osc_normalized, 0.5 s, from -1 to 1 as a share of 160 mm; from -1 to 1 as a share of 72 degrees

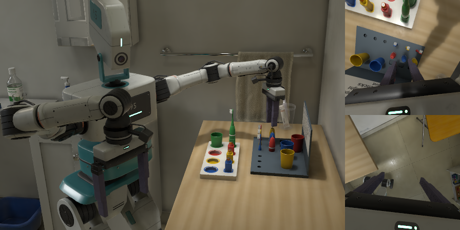R 497 -353 250, 0 0 -100, 0 -100 0, 128. L 386 606 133, 1 -1 -100, -81 58 -1, 40. Base. Camera 1215 -937 816, -64 69 -35, 74 67 -4

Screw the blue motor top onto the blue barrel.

[0.000, 0.000, 0.000, 0.000, 0.000, 0.000, -1.00, 0.005, 0.057, -0.084, -0.003, 0.003, 0.058, 0.38, 0.000, 0.000, 0.000]
